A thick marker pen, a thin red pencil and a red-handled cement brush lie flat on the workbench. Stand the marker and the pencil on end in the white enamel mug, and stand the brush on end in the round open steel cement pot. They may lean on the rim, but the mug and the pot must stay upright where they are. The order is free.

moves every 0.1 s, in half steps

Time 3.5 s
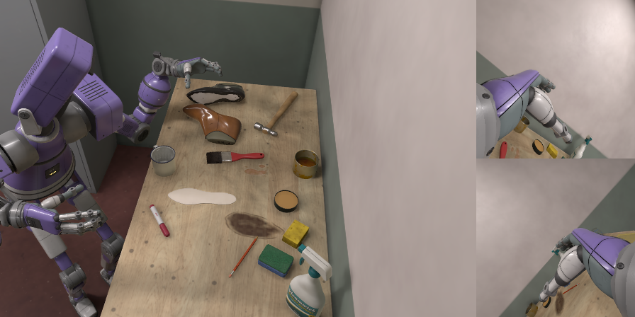C546 R422694405581508558559486420096t515488623i521606624m504606625r487607622e324753378 L482703548536496407414538465096t515512623i521394624m504394625r487393622e412780564

hold
R500494500 L500494500e494494503
R498478502e494474499 L498480502e488478510
R496460503500500498500e492454499 L498462502500500498500e484462513
R496446503e492444499 L498448502e487450517
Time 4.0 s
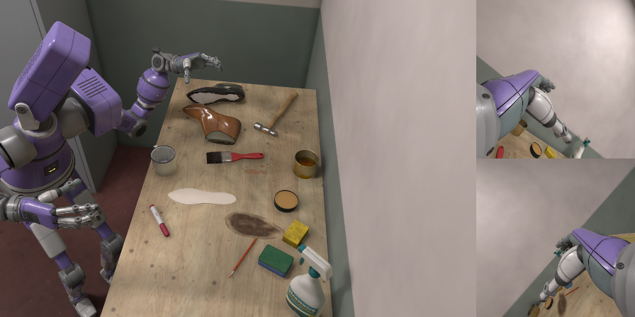C546 R421688405581507558558485420096t515488623i521606624m504606625r487607622e323747377 L482697549536495407415539465096t515512623i521394624m504394625r487393622e410775566

R500444500e496442501 L498446500e489448516
R500450500498500500500e494446503 L500450500e490450514
R502462500e489454508 L502460498e487456508
R504478497500500502500e482464513 L502476498500500502500e482462499
R503496495502500502500e484482513 L502492498e484478499
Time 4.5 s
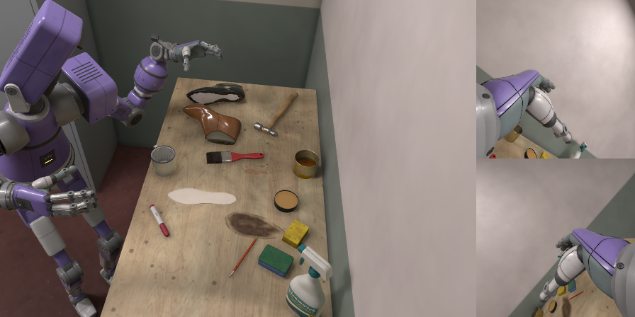C546 R422677405581508558559485421096t515488623i521606624m504606625r487607622e321734379 L482686549536496407414538465096t515512623i521394624m504394625r487393622e407762569

L502502498
hold
hold
hold
hold
Li499500500m500508500r500503501
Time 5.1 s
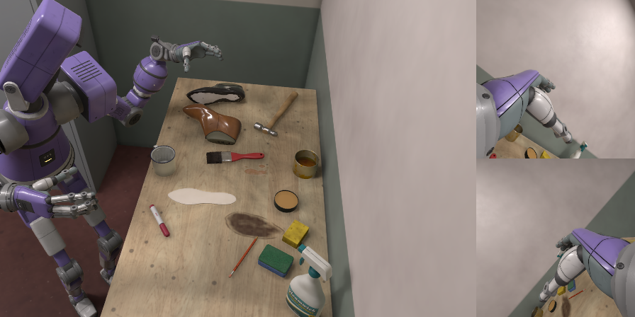C546 R422678405581508558559486420096t515488623i521606624m504606625r487607622e320734380 L482687548536496407414538465096t515512623i521394624m504394625r487393622e406761568

Li497500500m500530494r500525500
Li495500500m501553474r501555484
Li495500500m502551453r502558458
Lm502529458r502537446
Lr501511465
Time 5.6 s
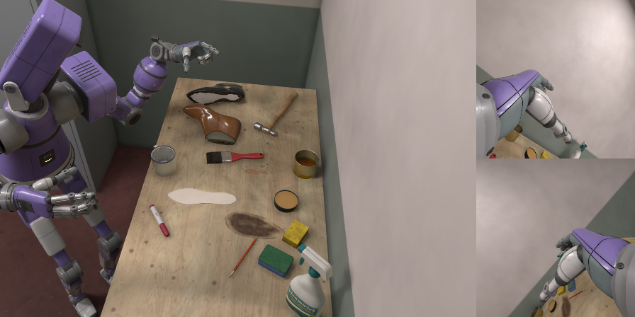C546 R422678405581508558559485420096t515488623i521606624m504606625r487607622e320734380 L482687548536496407414538465072t515512623i515395624m506456579r489460575e406761568

Lm500501492r501502485
Lr501500495
Lm500500499
hold
L501502496502500500500t500495502i500511502
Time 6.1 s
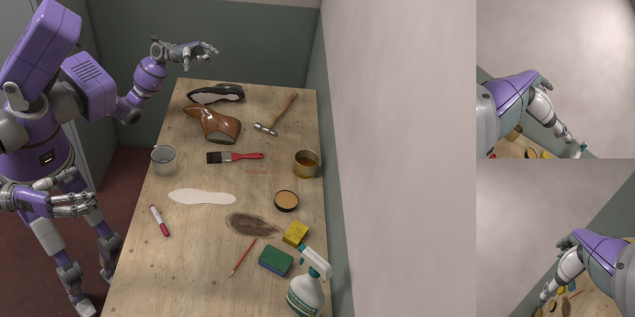C546 R422678405581508558559485420096t515488623i521606624m504606625r487607622e320734380 L482687548536496407414538465072t515512623i515395624m506456574r490459566e406761568

L504506489504502501500t500489502i500517500
L508512476506504501500t500489501i500516496
L511520459510504500500t500489499i500512489
L516530442516506499500t500491495i501511484
L519538427520508500500t500490490i501510488
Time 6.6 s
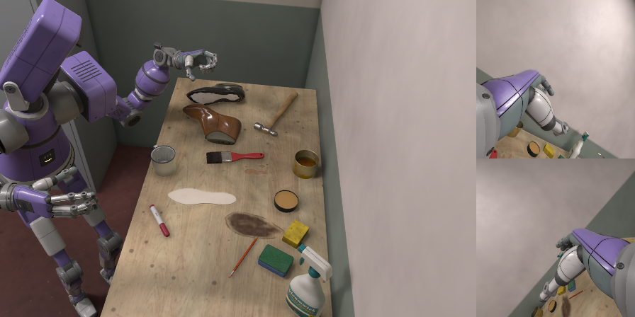C546 R422678405581508558559485420096t515488623i521606624m504606625r487607622e320734380 L485692538532505405413541473041t516494622i516421611m506456574r490459566e406762568

L522544419525510502500t500488484i501510494
L524548410527512501500t500490486i501509498
L526548408527512501500t501489492i501506500
L524546408527510501500t501490497i501505500
L524548408527510501500t501491500i500502500
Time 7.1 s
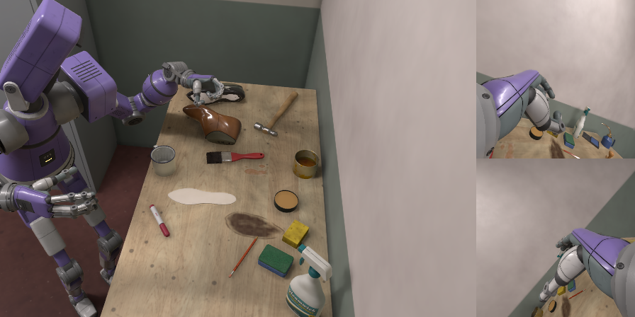C546 R422678405581508558559485420096t515488623i521606624m504606625r487607622e320734380 L491706514522528407411544492018t517477607i517432608m506456574r490459566e410760568

L524548410527510501500t500497499i501506498m500500499r500500499
L526548410527510501500t500504500i500502500m500501500r499500500
L526546410525510502500t500499500r500500501
L524546408525510502500t501497500m500500501
L524548410526510499500
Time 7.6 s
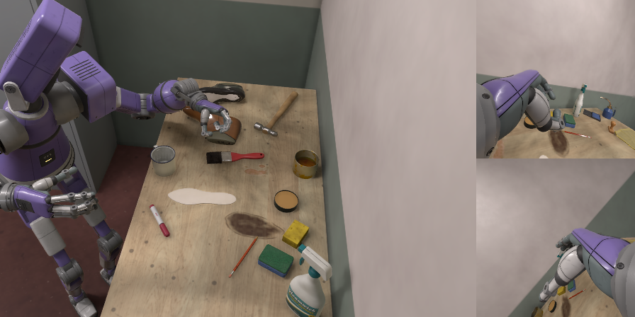C546 R422678405581508558559485420096t515488623i521606624m504606625r487607622e320734380 L498720489512550414410543512013t517474607i517435608m506457574r490459566e422755569

L526548408526510499500t500497498i500504498m500499500r500500499
L526546406527510501500t500498500i500500499r499500500e573468475
L525546404529508501500i500499500e577468466
L526544406531506501500t500500501e577468455
L523544404533504500500e576470439
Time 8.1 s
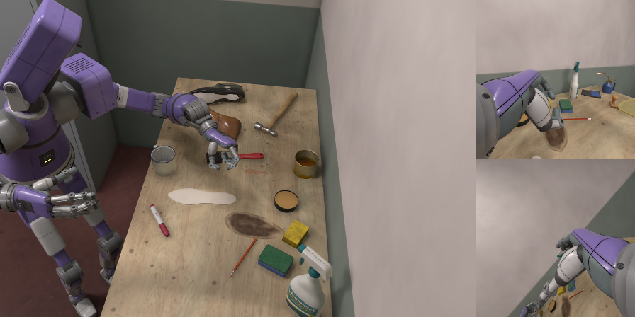C546 R422678405581508558559486420096t515488623i521606624m504606625r487607622e320734380 L503732467506569428412537529011t517471606i518435607m506456574r489459566e441747562

L523540404535502500500r501500500e571478418
L523540402535502500500e561490399
L523540400535502500500
L522540396536500499500
L520538397536500499500
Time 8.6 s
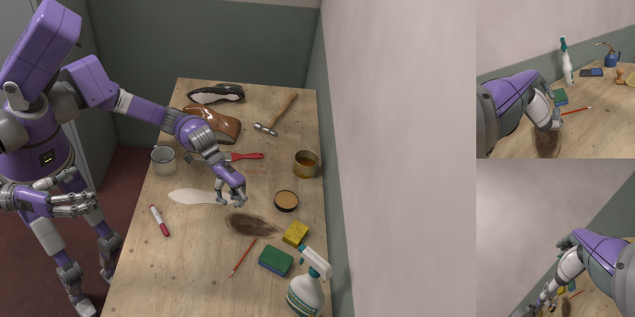C546 R422678405581508558559485420096t515488623i521606624m504606625r487607622e320734380 L510746439504590457413524542012t517472607i518434608m506456574r490459566e457743535

L518538399536500498500
L519540401536500498500
L518546407536500499500
L516552418535502500500
L513558437530502499500
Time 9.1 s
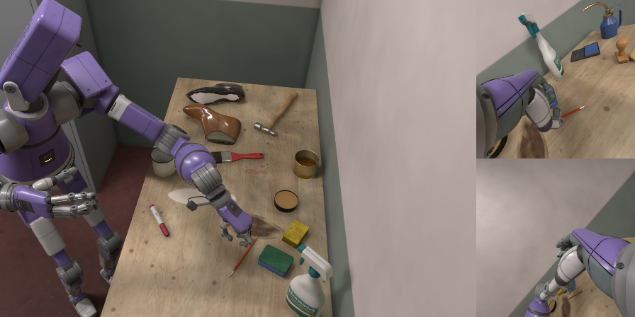C546 R422678405581508558559485420096t515488623i521606624m504606625r487607622e320734380 L514759417504599488413509549012t517472607i518434608m506456574r490459566e460735503

L508564456526502499500
L505564473522502500500
L502558487516502501500
L501546496510502500500
L500530498506502499500
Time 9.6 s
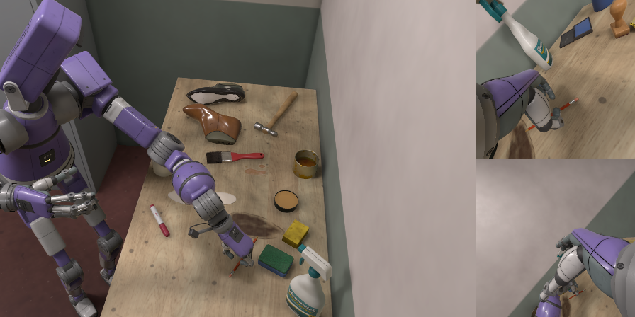C546 R422678405581508558559485420096t515488623i521606624m504606625r487607622e320734380 L515774413504600505414501552012t517472607i518434608m506456574r490459566e456732489

L500516498504502499500
hold
L500502500
hold
hold
L500500500
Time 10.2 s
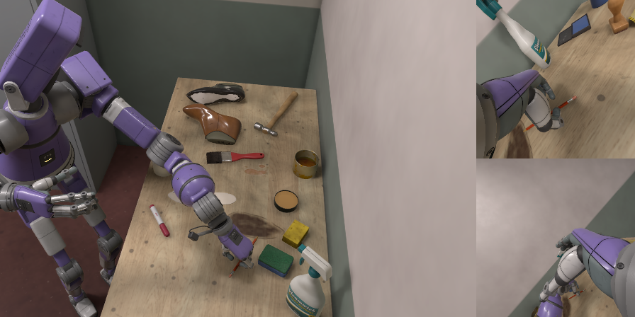C546 R422678405581508558559485420096t515488623i521606624m504606625r487607622e320734380 L515775413504600506415500552012t517472607i518434608m506456574r490459566e455733488

L500506500
L500510498
L500512498
L500512498
L498512500
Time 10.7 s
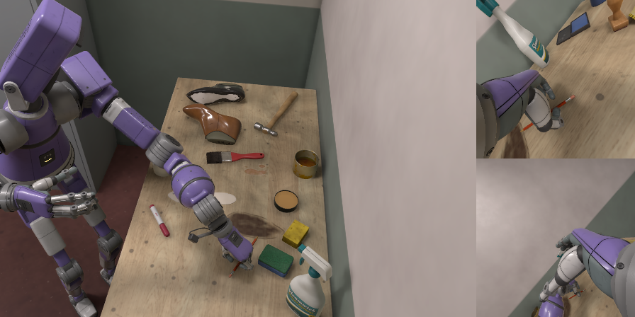C546 R422678405581508558559485420096t515488623i521606624m504606625r487607622e320734380 L515777412504600506415500552012t517472607i518434608m506456574r490459566e455733488

L498512500
L500512500
L500512500
L500510500
L500510500
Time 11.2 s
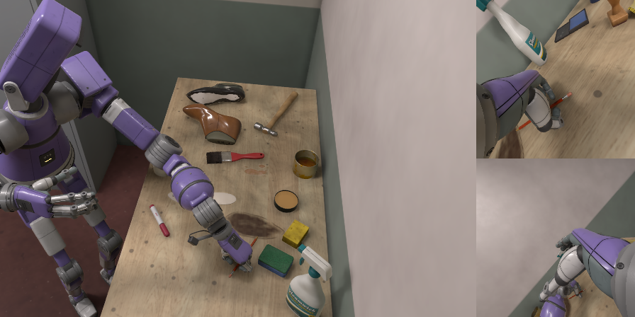C546 R422678405581508558559485420096t515488623i521606624m504606625r487607622e320734380 L515781412504600506415500552012t517472607i518434608m506456574r490459566e454734488

L500512500
L500512500
L500500500
hold
hold
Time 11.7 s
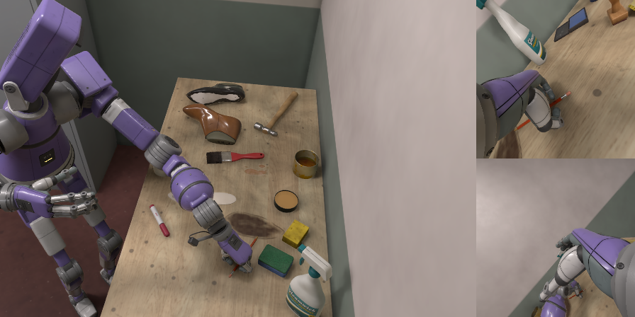C546 R422678405581508558559485420096t515488623i521606624m504606625r487607622e320734380 L515782412504600506415500552012t517472606i518435607m506456574r490459566e454735487

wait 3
Lt500498500i500501501
Lt500495500i500504501
Li500505500
Li500505500
Lt500498500i500505500
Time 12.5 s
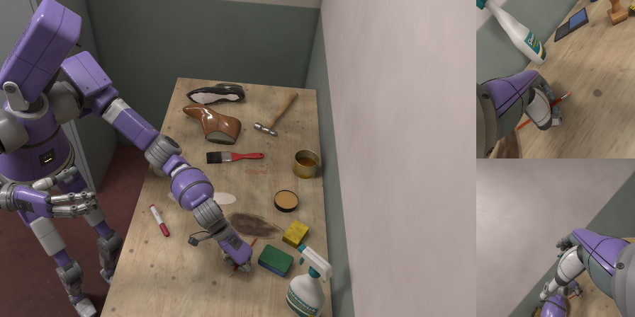C546 R422678405581508558559485420096t515488623i521606624m504606625r487607622e320734380 L515782412504600506415500552005t517467607i518439608m506456574r490459566e454735487

Li500505500
Lt500498500i500505500
Lt500497500i500505500
Lt500497500i500505500
Lt500497500i500505500
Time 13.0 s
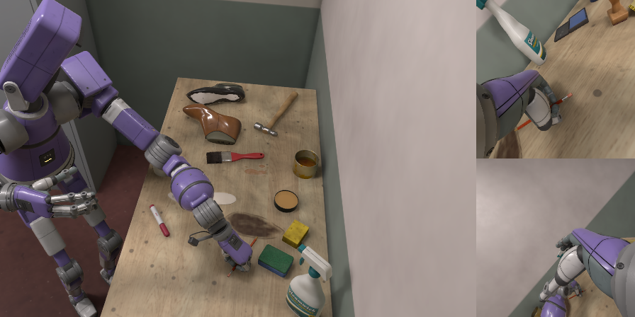C546 R422678405581508558559485420096t515488623i521606624m504606625r487607622e320734380 L515781412504600506415500552000t517464607i519445608m506456574r490459566e454734487

Lt500501499i500501499
Lt501498498i501502498m500500498r500500498
Lt501497497i501503497m500500497r500500497
Lt501496498i501503499m500500497
Lm500500497r500500497
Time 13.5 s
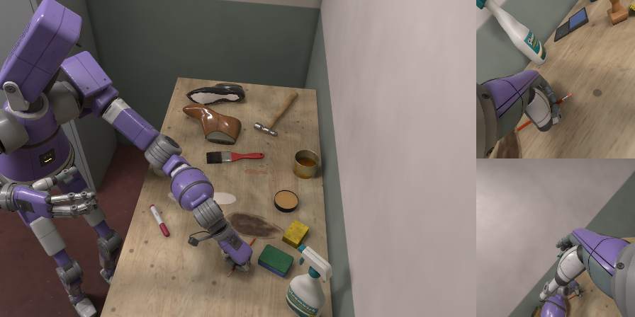C546 R422678405581508558559485420096t515488623i521606624m504606625r487607622e320734380 L515782412504600506415500552000t518464606i519446607m506456572r490459564e454735487

Lt500497499m500500497r500500497
L500502498i500504499m500500497
Lt500497499i500504498m500500497r500500497
L500500500
L500498500m500500497r500499498
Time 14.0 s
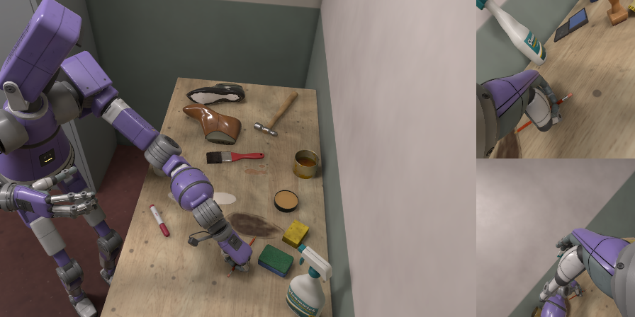C546 R422678405581508558559485420096t515488623i521606624m504606625r487607622e320734380 L515781412504600506415500552000t518464606i519447608m506456567r490459560e454734487

L500492502
L495482505498500502500
L488472512r499499499
L478464526497502505500
L468456538495504507500
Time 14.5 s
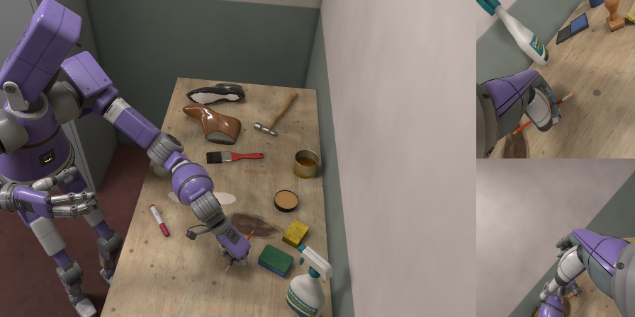C546 R422678405581508558559485420096t515488623i521606624m504606625r487607622e320734380 L512776415502600504415500553000t518464606i519447608m506456565r490458558e456736492

L456450551492504512500
L448448560489506516500
L443446569484508521500
L442448574480510524500
L442450574478512526500e502512591
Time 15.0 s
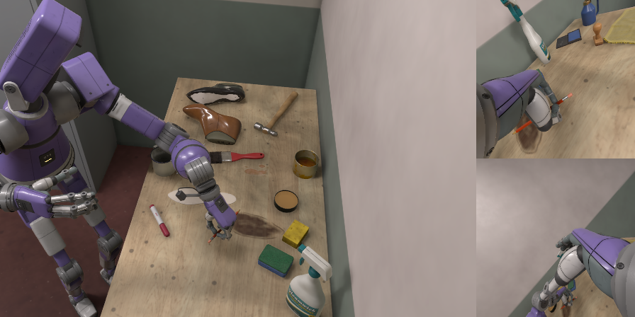C546 R422678405581508558559485420096t515488623i521606624m504606625r487607622e320734380 L500763429490599493418495557000t518464606i519447608m506456565r489458558e458742514

L442450574477514529500
L440448574477514529500
L442452572477512529500
L442452574477512529500
L442452574477512529500
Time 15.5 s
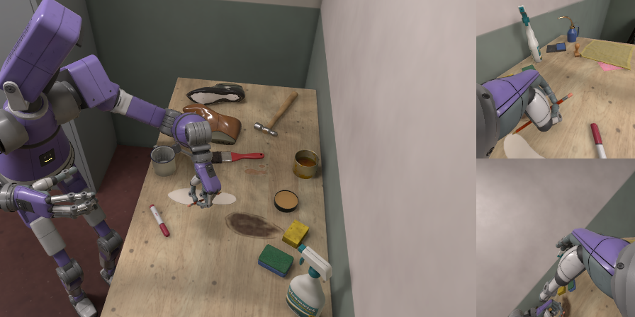C546 R422678405581508558559485420096t515488623i521606624m504606625r487607622e320734380 L482749449463589473428491569000t518464606i519447608m506456565r489458558e455745536

L442452574477512529500
L442452572477512529500
L440450574475514531500
L440452572477514529500e459522544
L438458572480514526500e456526536
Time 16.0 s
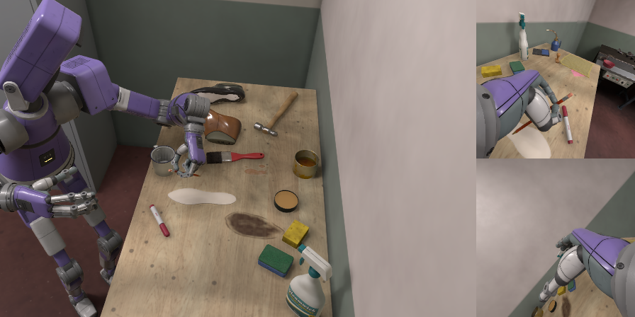C546 R422678405581508558559485420096t515488623i521606624m504606625r487607622e320734380 L467737466442572462437490577000t518464606i519447608m506456565r489458558e446748552

L436466571484514523500e455526531
L432476571489514520500e457522530
L429484570497516515500e456520528
L429492568502516510500e458508536
L429498566503516508500e455494553
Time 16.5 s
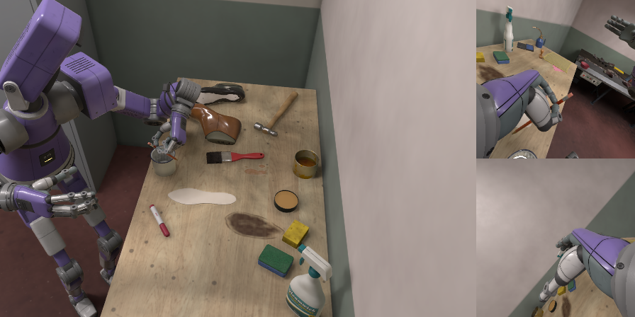C546 R422678405581508558559485420096t515488623i521606624m504606625r487607622e320734380 L448729485427558464448489585000t518464606i519447608m506456565r489458558e434753561

L435502558505514505500e458484560
L447502546505512503500e464482549
L463500533505510503500
L477500520
L488502510502504502500
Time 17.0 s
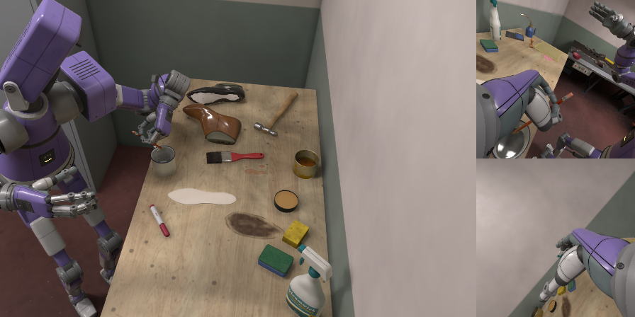C546 R422678405581508558559485420096t515488623i521606624m504606625r487607622e320734380 L434729498422557474458484589000t518464606i519447608m506456565r489458558e425751571

hold
hold
hold
L503506504496502503500
L505516507494502503500e479506508
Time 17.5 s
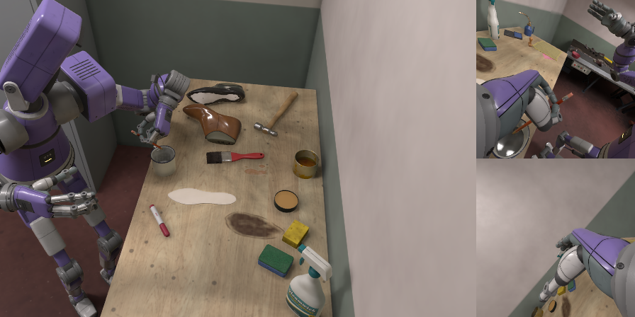C546 R422678405581508558559485420096t515488623i521606624m504606625r487607622e320734380 L433730498422557475459483590000t518464606i519447608m506456565r489458558e425752571

L506534509492502503500e464506517
L508548511492502501500e458510514
L510556510e458504518
L510560508e464498517
L510558508500500500500
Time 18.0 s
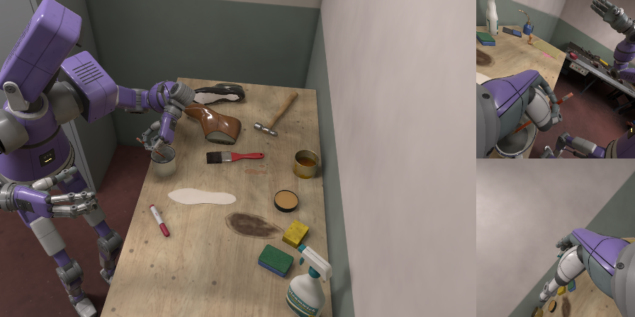C546 R422678405581508558559485420096t515488623i521606624m504606625r487607622e320734380 L435741501420554473461487591000t518464606i519447608m506456565r489458558e415753575

L507550507
L505538505
L505528503
L504518501
L502510502
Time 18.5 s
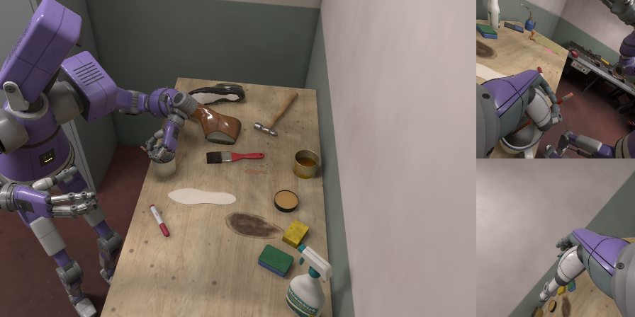C546 R422678405581508558559485420096t515488623i521606624m504606625r487607622e320734380 L437752502420554473461487591000t518464606i519447608m506456565r489458558e411755575

hold
L500502500
Li501504497
hold
Lt500497499
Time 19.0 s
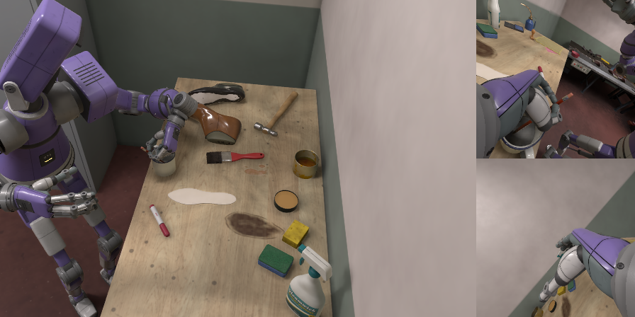C546 R422678405581508558559485420096t515488623i521606624m504606625r487607622e320734380 L437753502420554473461487591000t518464606i519447608m506456565r489458558e410755574

Lt500501503i499499504
Lt501511513i497482516m500500502r500500501
Lt499532519i495460518r501501504
Lt498539514i496456510m500500507r500501505
Lt499532504i500467499m500501508r500501506
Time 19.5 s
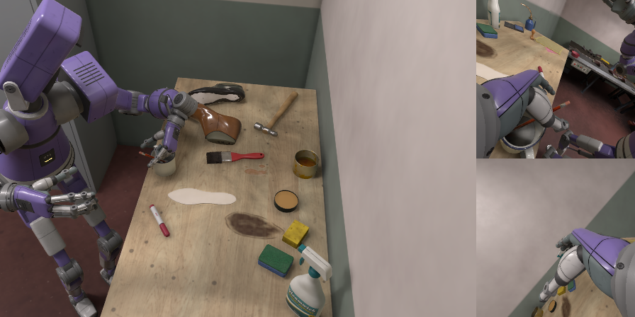C546 R422678405581508558559485420096t515488623i521606624m504606625r487607622e320734380 L437753502420554473461487591054t516499626i514404626m506456570r490459562e410755574

Lt498517499m500500506r500501505
Lt499510498
hold
hold
L505498503t500497501i500502501
L511498506t500491501i500508500
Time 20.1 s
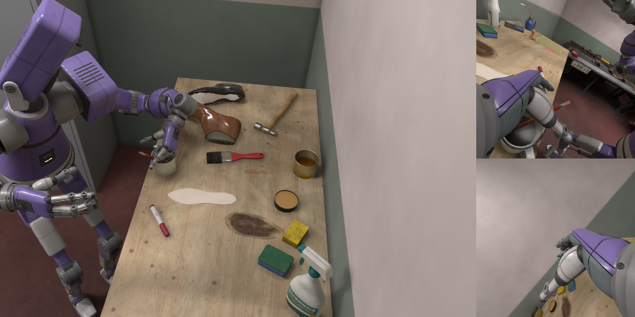C546 R422678405581508558559485420096t515488623i521606624m504606625r487607622e320734380 L437753502420554473461487591070t515512623i515398625m506456574r490460566e411755575

L520492509t500486501i500511500
L529484513t500487500i500510499
L538470518t499489500i499511500
L546458520500502498500t499488500i499513500e548460516
L557448522501504494500t500486500i500513500e559442524
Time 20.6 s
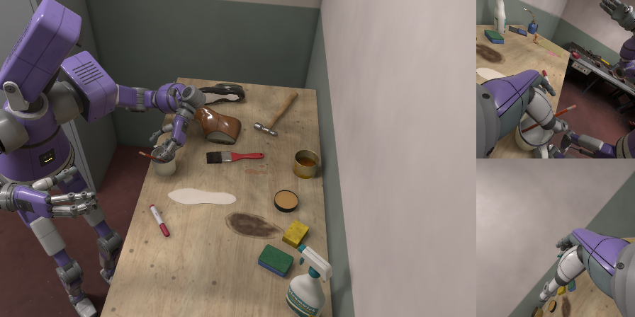C546 R422678405581508558559485420096t515488623i521606624m504606625r487607622e320734380 L446746506420554473461488591041t515492624i515417625m506456574r490460566e418750576

L565448523502504489500t500489500i500505500e564440517
L571454524501506484500t500502500
L582460524502510477500t500499500i500506500m500500499r500500499
L590470526503512471500t500500499i500503500m500500501r500501500
L594480528504512469500t500495500m500500501
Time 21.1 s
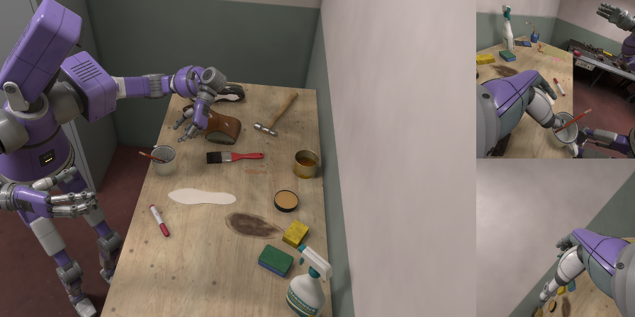C546 R422678405581508558559485420096t515488623i521606624m504606625r487607622e320734380 L466735513429568480466492594028t515484624i515427625m506456574r490460566e436734578

L596490527504512467500t500498500i500502500r500500501
L594498526504512467500t501494500i501507499m500500498r500499498
L592510524503512469500t500499500i500501500m499500500r500499500
L590520524503512471500t500499500i500497500
L579526522504508475500m500500501
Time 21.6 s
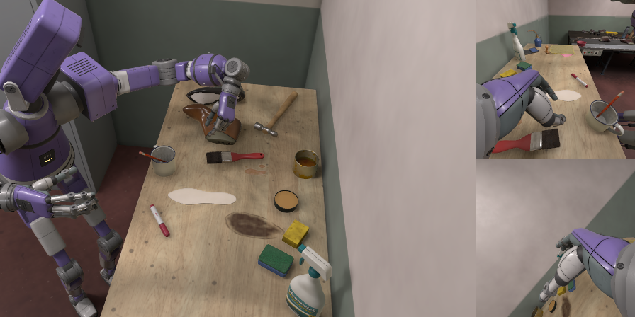C546 R422678405581508558559485420096t515488623i521606624m504606625r487607622e320734380 L490736520447584488475497597022t515480624i515429625m506456574r490459565e448716575

L564526519503506481500e522454486
L556528518503506483500e524484475
L564534519502506479500e529518460
L575542519502508477500e540534440
L572552517502510477500
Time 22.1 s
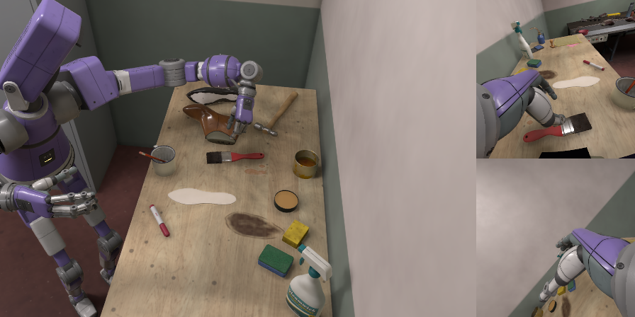C546 R422678405581508558559485420096t515488623i521606624m504606625r487607622e320734380 L510745527464593493481500598024t515480624i515426625m506456574r490459566e456714566

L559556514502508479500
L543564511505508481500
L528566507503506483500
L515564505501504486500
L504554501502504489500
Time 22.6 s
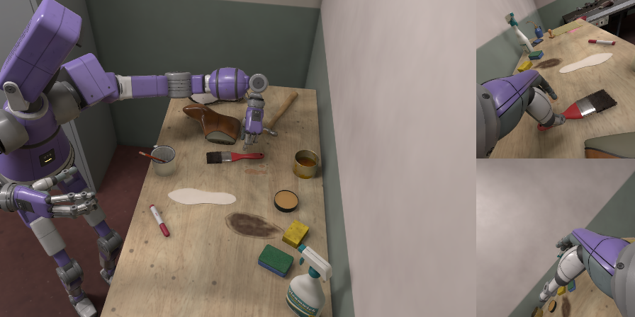C546 R422678405581508558559485420096t515488623i521606624m504606625r487607622e320734380 L521762529479598497488500599024t515480624i515426625m506456574r490459566e460719558

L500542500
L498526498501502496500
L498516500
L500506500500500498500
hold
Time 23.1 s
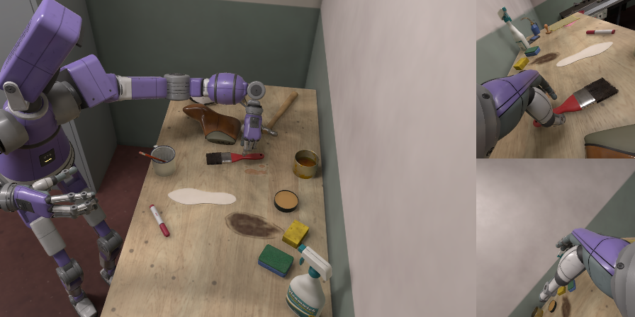C546 R422678405581508558559485420096t515488623i521606624m504606625r487607622e320734380 L521769530482598498489500599024t515480624i515426625m506456574r490459566e458722559

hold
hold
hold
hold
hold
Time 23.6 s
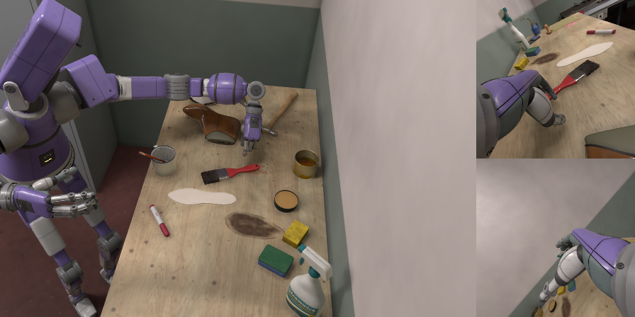C546 R422678405581508558559485420096t515488623i521606624m504606625r487607622e320734380 L521768529483598498489500599024t515480624i515426625m506456574r490459566e458722559

L499500492500498502500
L496500480499494506500
L493500463498488511500
L491500449497484515500
L490502443497482517500
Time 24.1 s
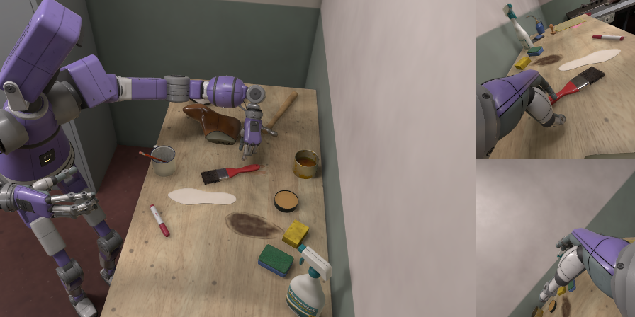C546 R422678405581508558559485420096t515488623i521606624m504606625r487607622e320734380 L520768522476597495482500598024t515480624i515426625m506456574r490459566e458723558

L490500445497482517500
L493500459498488513500
L495500472497492507500
hold
hold
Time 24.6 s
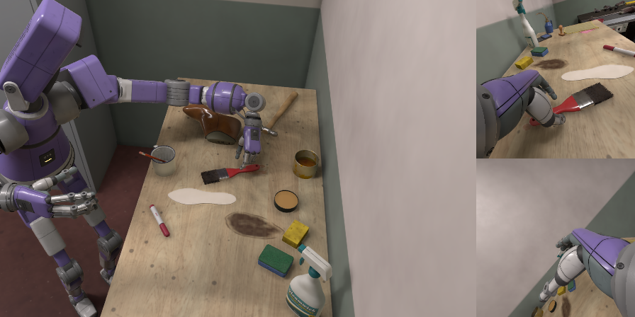C546 R422678405581508558559485420096t515488623i521606624m504606625r487607622e320734380 L518768512467594491472500596024t515480624i515426625m506456574r490459566e458726556

L500500500
hold
hold
L500506498500498502500
L499512496500496502500
L499522492500494500500
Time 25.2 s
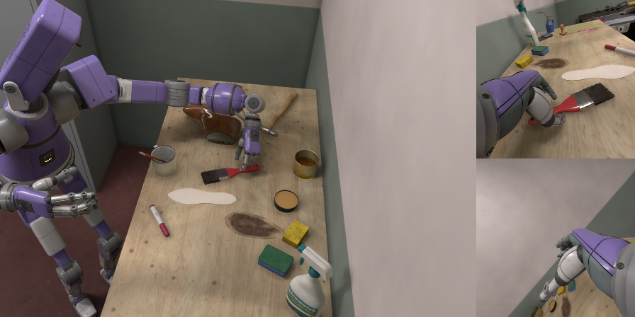C546 R422678405581508558559485420096t515488623i521606624m504606625r487607622e320734380 L517770512467594490470500595024t515480624i515426625m506456574r490459566e458727556

L499530492500494500500
L499532494500496500500e496508501
L499528496e498504500
L500520498
L500514500
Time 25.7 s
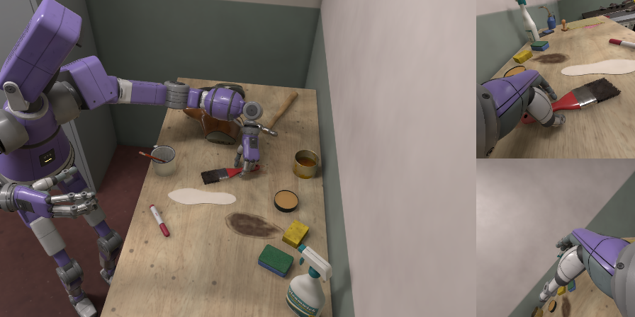C546 R422678405581508558559485420096t515488623i521606624m504606625r487607622e320734380 L517777510467594489467500595024t515480624i515426625m506456574r490459566e457729556

hold
L500506500
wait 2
Lt499497500i500502500
Lt499495500i500504500
hold
Lt499495500i500504500
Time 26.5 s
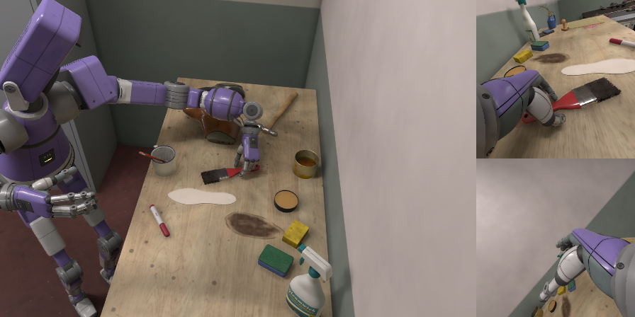C546 R422678405581508558559485420096t515488623i521606624m504606625r487607622e320734380 L517777511467594489467499595022t516479625i515429625m506456574r490459566e457729556

Lt499495500i500504500
Lt499494500i500504500
Li500505500
Lt499493499i500505500
Lt499492499i500505500
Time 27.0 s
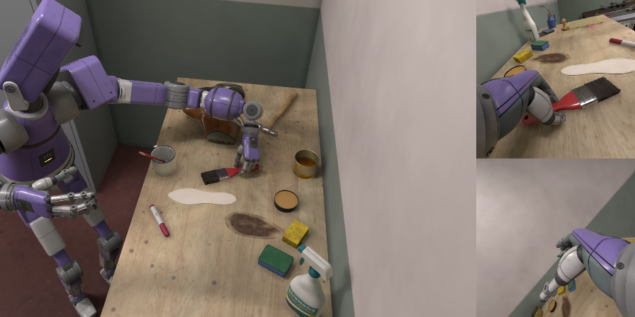C546 R422678405581508558559485420096t515488623i521606624m504606625r487607622e320734380 L517777511467594490467499595016t516477625i516435625m506456574r490459566e457729556

L500506498i500505500
Lt499494500i500505500
Lt499495500i500506500
Lt499500500i500503500
Lt500492498i501509497m500500499r500500499
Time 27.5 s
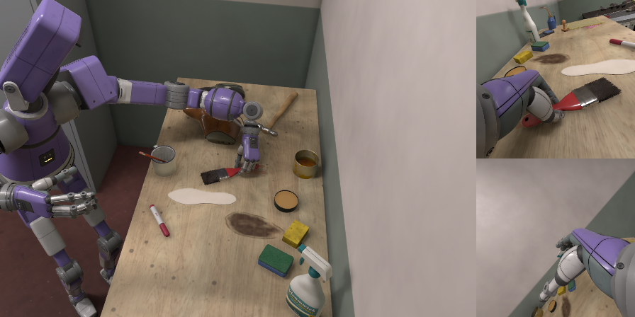C546 R422678405581508558559485420096t515488623i521606624m504606625r487607622e320734380 L517777510468594489467500595010t516472625i515438626m506456574r490459566e457729556

Lt501484495i503516494m500500497r500500497
Lt502477492i504521491
Lt501478492m500500497r500500497
Lt501478493i503520492m500500497r500500497
Lm500500497
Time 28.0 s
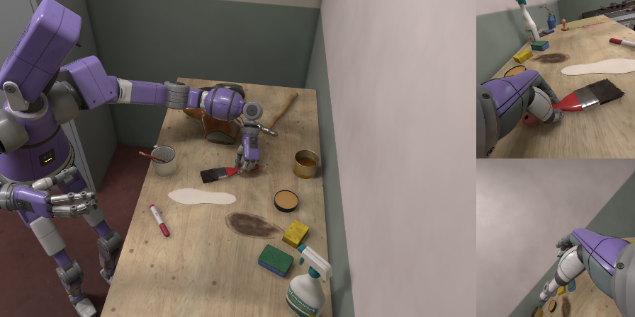C546 R422678405581508558559485420096t515488623i521606624m504606625r487607622e320734380 L517777511467594489467500595007t516471624i517441625m506456570r490459561e457729556

Lm500500497r500500497
hold
Lm500500497r500499497
L500500500
L502494500m500500497r500499498
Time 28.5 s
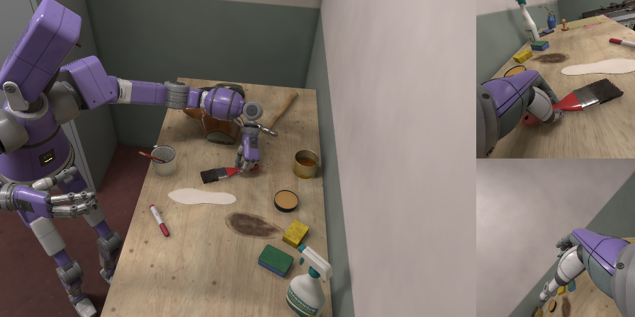C546 R422678405581508558559485420096t515488623i521606624m504606625r487607622e320734380 L517777511467594489467499595007t516470624i516441625m506456566r490458558e457729556

L508480499500500498500
L516464497501500496500t502484495i502514495m500499498r500499498
L525448493504502491500t502490497i501509497m500499498
L535436492508504486500r500499499
L543430490513506479500t502487497i502512496
